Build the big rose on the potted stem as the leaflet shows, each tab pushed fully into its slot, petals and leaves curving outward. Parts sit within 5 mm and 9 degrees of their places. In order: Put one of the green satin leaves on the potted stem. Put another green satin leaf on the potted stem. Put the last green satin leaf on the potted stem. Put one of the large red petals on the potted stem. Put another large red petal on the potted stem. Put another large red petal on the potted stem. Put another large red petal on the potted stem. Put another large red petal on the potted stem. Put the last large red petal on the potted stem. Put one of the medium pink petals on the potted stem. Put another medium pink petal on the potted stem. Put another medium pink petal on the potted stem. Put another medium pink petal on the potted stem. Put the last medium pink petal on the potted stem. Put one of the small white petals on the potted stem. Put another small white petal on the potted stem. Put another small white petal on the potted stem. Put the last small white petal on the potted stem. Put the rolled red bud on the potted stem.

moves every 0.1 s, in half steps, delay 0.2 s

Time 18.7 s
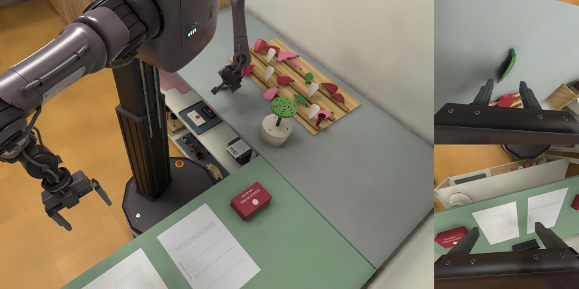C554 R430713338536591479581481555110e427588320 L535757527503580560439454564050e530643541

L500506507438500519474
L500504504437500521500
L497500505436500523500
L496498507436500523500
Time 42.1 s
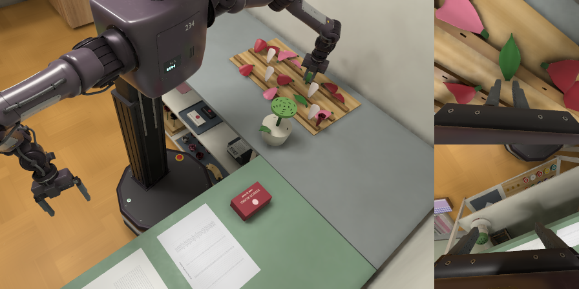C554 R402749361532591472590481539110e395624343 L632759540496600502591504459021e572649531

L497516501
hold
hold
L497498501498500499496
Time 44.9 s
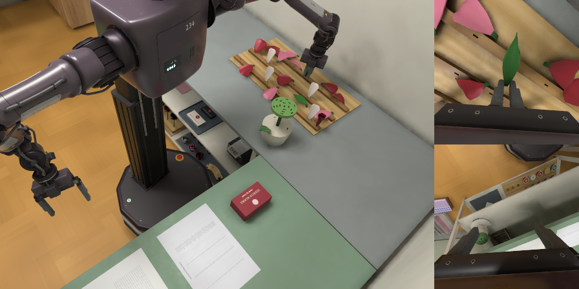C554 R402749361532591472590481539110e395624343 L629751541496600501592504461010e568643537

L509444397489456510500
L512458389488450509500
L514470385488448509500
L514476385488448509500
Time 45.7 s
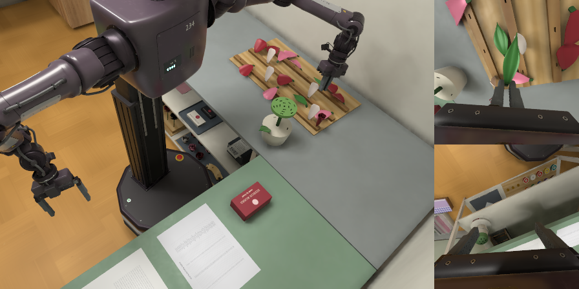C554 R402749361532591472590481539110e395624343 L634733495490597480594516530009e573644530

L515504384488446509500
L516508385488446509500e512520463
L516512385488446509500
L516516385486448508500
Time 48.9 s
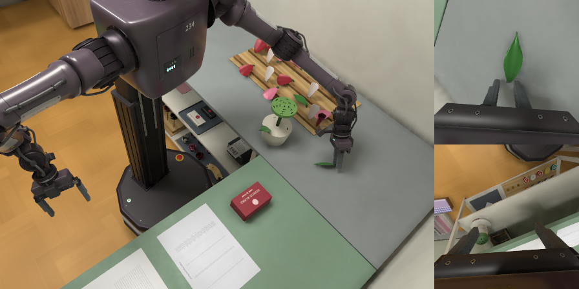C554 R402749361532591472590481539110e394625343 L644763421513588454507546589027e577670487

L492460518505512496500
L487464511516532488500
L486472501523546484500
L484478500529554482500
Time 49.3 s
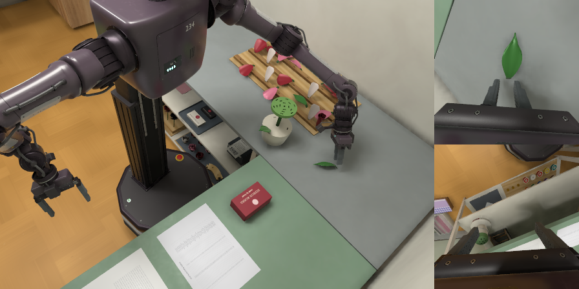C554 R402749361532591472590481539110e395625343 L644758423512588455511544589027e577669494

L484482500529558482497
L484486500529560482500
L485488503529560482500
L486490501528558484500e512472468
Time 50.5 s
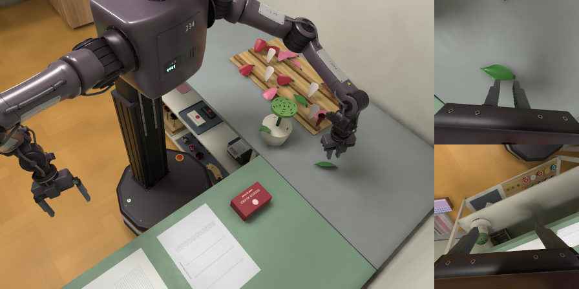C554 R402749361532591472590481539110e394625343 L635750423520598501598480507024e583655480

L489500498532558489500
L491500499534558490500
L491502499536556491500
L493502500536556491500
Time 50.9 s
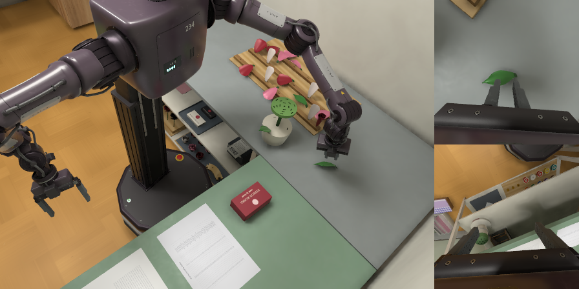C554 R402749361532591472590481539110e395625343 L633750422532594513588476458024e583653474

L494504499538554490500
L492506498538554490500
L492508498538552490500
L492508498541552489500
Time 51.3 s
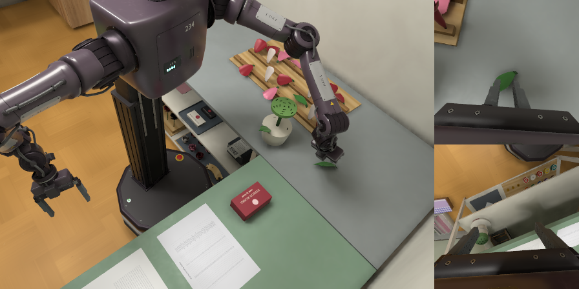C554 R402749361532591472590481539110e395625343 L632751422547586522559488420024e581652468

L493510496544550489500
L495514497544548489500
L495518497538542490500
L497520498530534492500
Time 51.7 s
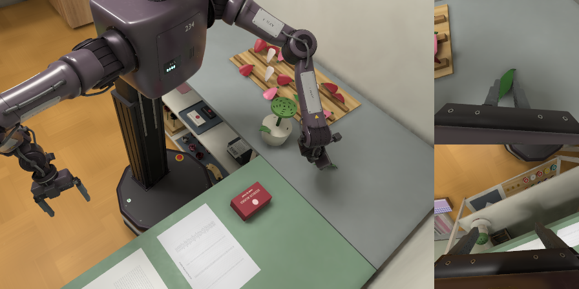C554 R402749361532591472590481539110e395625343 L630753420563573525522514403024e578654460

L500516500520520493500
L499506502508508498500
hold
L500500504500500500500
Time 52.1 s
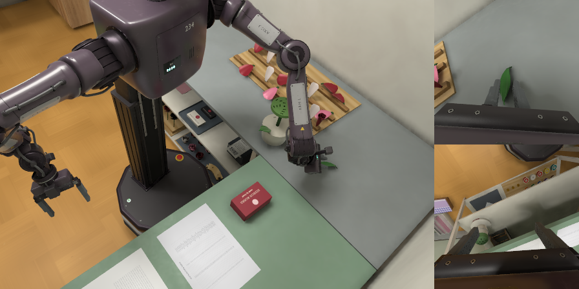C554 R402749361532591472590481539110e395625343 L630757419574562524499537407024e574658454

hold
hold
L499498502
L501500503
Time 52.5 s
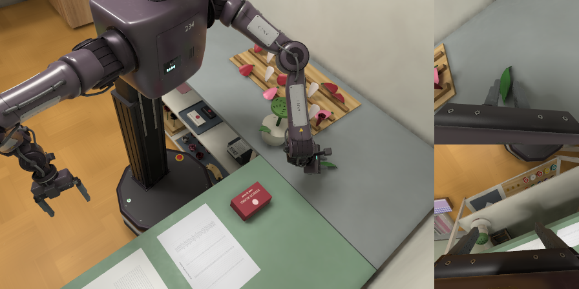C554 R402749361532591472590481539110e395625343 L630757419575562524498538407024e573658454

L512506507496500500500
L522514513491500499500
L524516514e503514518
L520516509e497518512
L517512507
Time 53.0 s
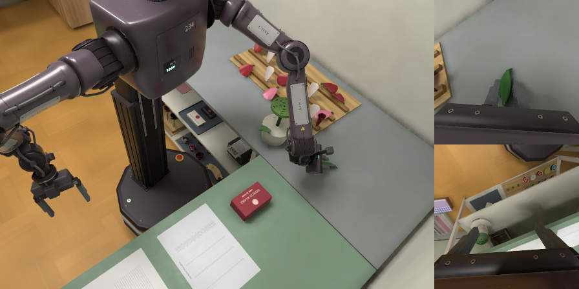C554 R402749361532591472590481539110e395625343 L633759421575563522498534406024e574658455

L510508503
L503502502
hold
L501498503498500499494
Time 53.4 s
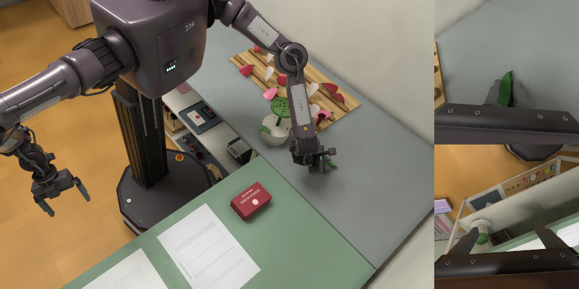C554 R402749361532591472590481539110e394625343 L636762421575563522498534406024e573661457

hold
L500500504500500500500
hold
hold
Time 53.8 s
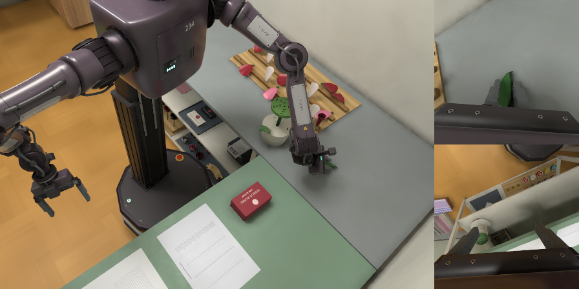C554 R402749361532591472590481539110e394625343 L636762421575563521499534406023e574661457

L499498502
L499498502500500500496
L500494504
L500490507500500500497
L500490507
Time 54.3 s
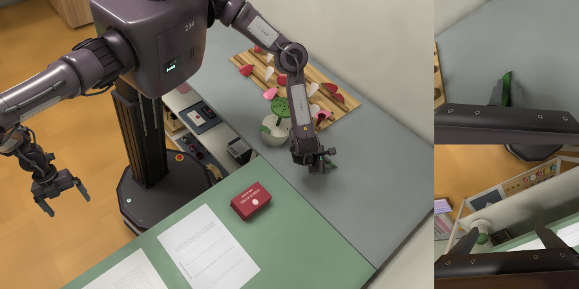C554 R402749361532591472590481539110e394625343 L636762422575563522499534406014e574661457

L499490509
L500490512
L500492512500500500496
L498492511
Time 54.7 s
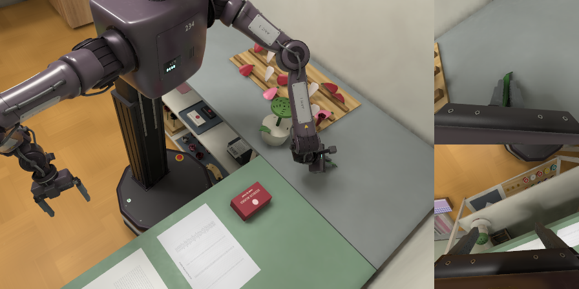C554 R402749361532591472590481539110e394625343 L636760423575563522498534406011e575659458

L498494511
L500496507
hold
L499498502
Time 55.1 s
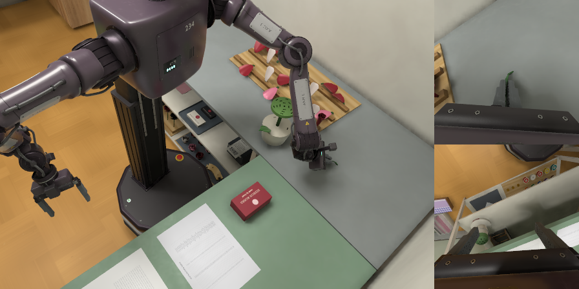C554 R402749361532591472590481539110e394625343 L636759425575563522498534406004e577658460

L499498502500500500495
hold
hold
L498500503
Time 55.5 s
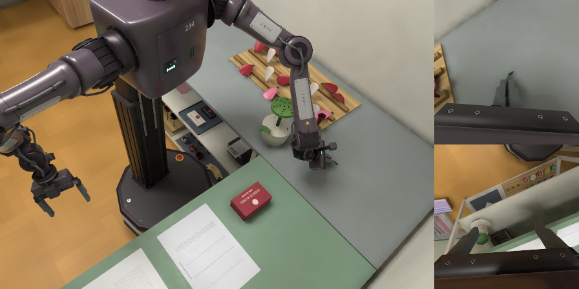C554 R402749361532591472590481539110e394625343 L636758425575563522498534406004e577658460

L499494502
L499484502
L501472503
L500468504
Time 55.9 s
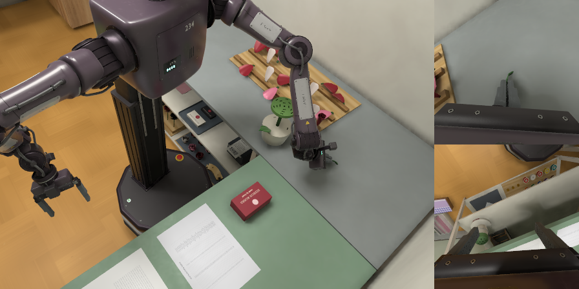C554 R402749361532591472590481539110e394625343 L636758425575563522498534406002e577657460

L501474503
L499488502
hold
hold
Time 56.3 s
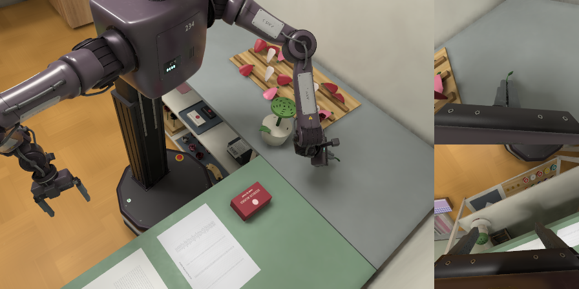C554 R402749361532591472590481539110e394625343 L636752425575563522498534406002e579653463

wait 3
L500500504
hold
hold
L501498503
hold
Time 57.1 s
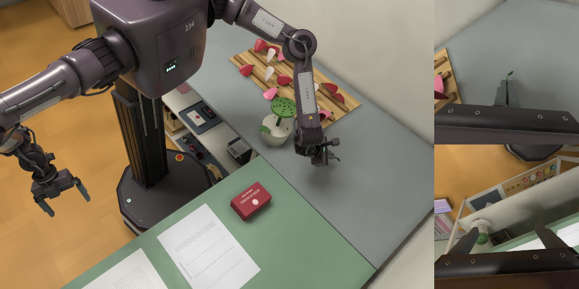C554 R402749361532591472590481539110e394625343 L636752425575563522498534406001e579653463

L501484503
L499460502
L499436502
L501416503
L501406503
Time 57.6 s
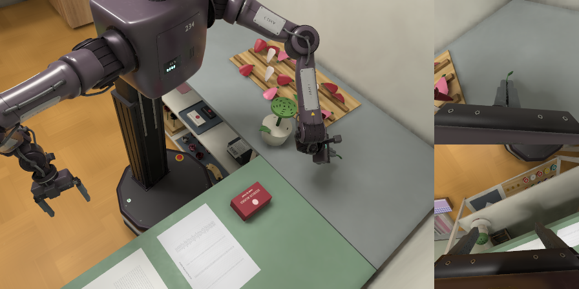C554 R402749361532591472590481539110e394625343 L636746425575563521498534406001e580651464

L501408503
L501420503e509456512
L501438503
L499462502
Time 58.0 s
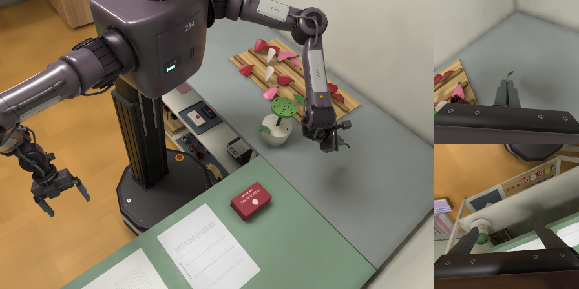C554 R402749361532591472590481539110e394625343 L636726425575563521498534406001e584640470

L499484502
hold
hold
L500500504 B500500501
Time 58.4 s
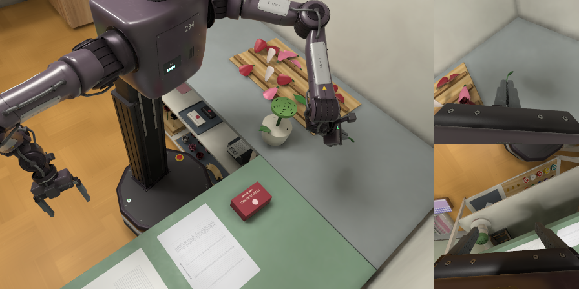C554 R402749361532591472590481539110e395625343 L636719425575563522498534406001e585635471

B500500509
B500500525
B500500542
B500500554
B500500561
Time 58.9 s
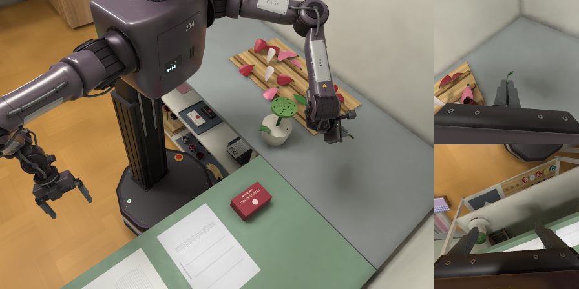C554 R405749358533591473588480542110e399625340 L637719431574562524502534406001e584635476

B500500564
B500500561
L497498501498500499500 B500500552
B500500539
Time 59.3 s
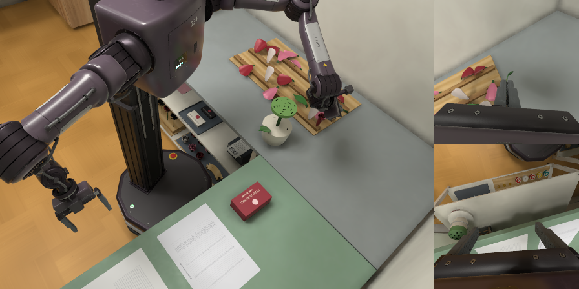C554 R424749350537591480579481558110e421625331 L639720464568563537519534408001e579635498

B500500524
hold
hold
hold
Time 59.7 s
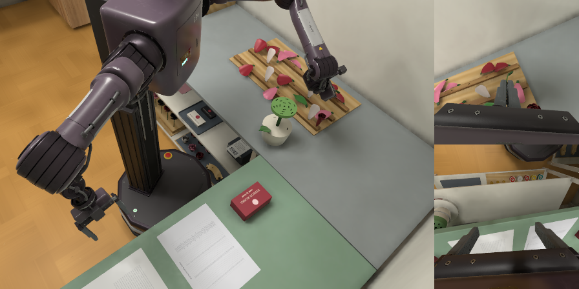C554 R438749346539591485571481567110e437625327 L637720486563563545530534411001e573635513

hold
hold
L476502509480494498500
L452506511463486497500
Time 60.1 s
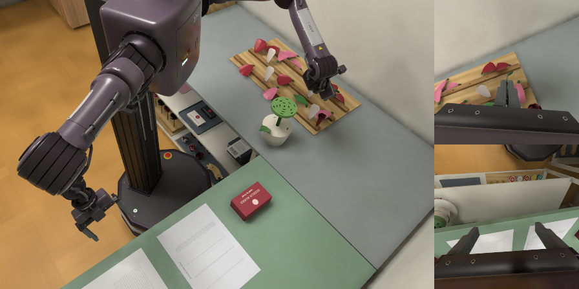C554 R438749346539591485571481567110e437625327 L637719485563563545530534411001e573635513

L440508511448478498500
L440508507441474498500
L442510503440470500500
L444510500441468502500
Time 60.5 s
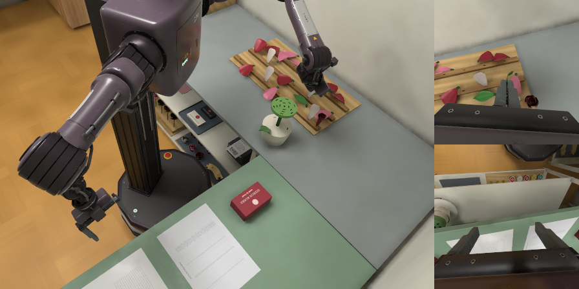C554 R438749346539591485571481567110e437625327 L629721487560572535540511409002e570634526

L450508499442466503500
L451508497442464503500
L451508497443462506500
L453506498445460507500
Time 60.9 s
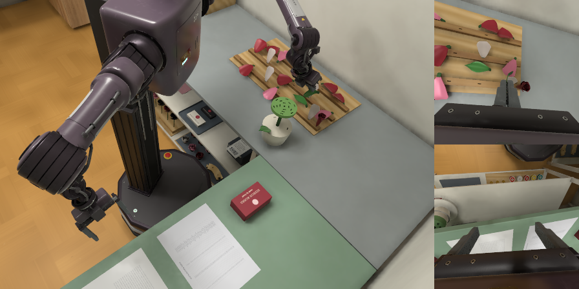C554 R438749346539591485571481567110e437625327 L617723487554583513561473426001e561636545

L456506495447460508500
L457506494447458511500
L459506495449458512500
L460506493451458513500
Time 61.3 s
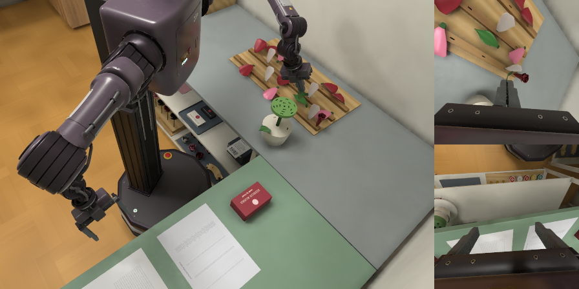C554 R438749346539591485571481567110e437625327 L606725486548587493581453464001e549637559

L463504492451456513500
L465504493451456513500
L465504493452456514500
L465504493454454515500
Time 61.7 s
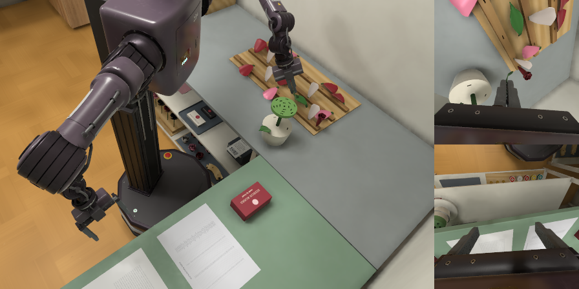C554 R438749346539591485571481567110e437625327 L598726485545586475589457512001e538637567

L467504492454454515500
L470506492454454515500
L470506492454454515500
L472504493454454515500
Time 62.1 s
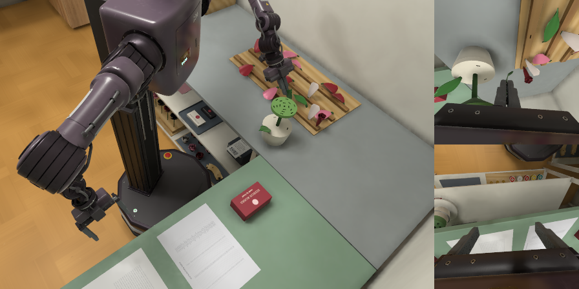C554 R438749346539591485571481567110e437624327 L590727483547579461581480555001e530636572

L473504491456452516500
L476506490456452516500
L476506490454452515500
L478506490455452513500
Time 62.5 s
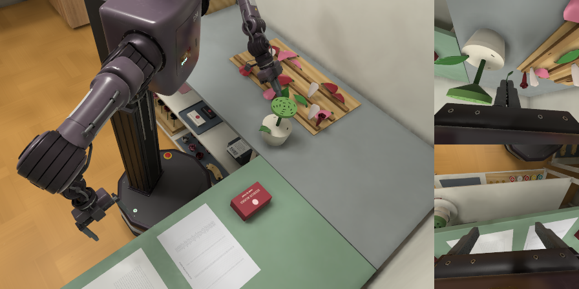C554 R438749346539591485571481567110e437624327 L584728481553571453555513582001e527635573

L481508489455452513500
L483510490455452513500
L485512489456452511500
L489514487459454511500e547556463
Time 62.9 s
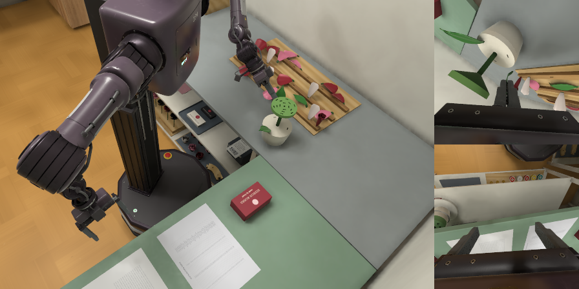C554 R438749346539591485571481567110e437624327 L580730478563561452519548586001e530639571

L494520487465462508500
L500520488475472504500
L500512493487484502500
hold
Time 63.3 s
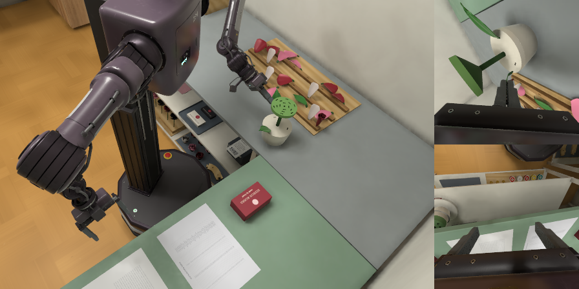C554 R438749346539591485571481567110e437624327 L577734475573553457487572568001e539651564

hold
L499500502
hold
L503508495497500501500
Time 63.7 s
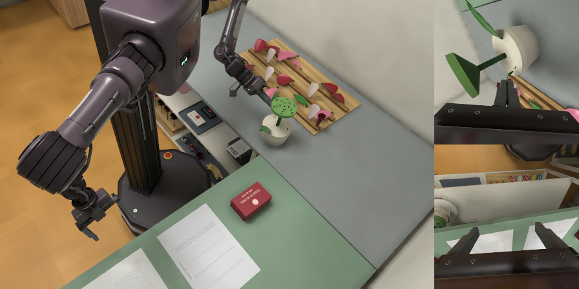C554 R438749346539591485571481567110e437624327 L577735474575552460481576562001e541655561

L507514492495500501500
L505510496
L500502500497502501500
hold
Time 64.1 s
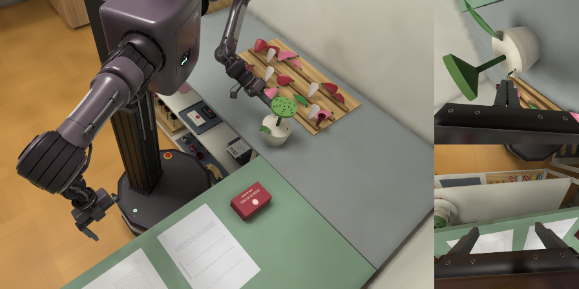C554 R438749346539591485571481567110e437624327 L578737473575551459481577561001e542656560

L499498502500500500500
hold
hold
hold
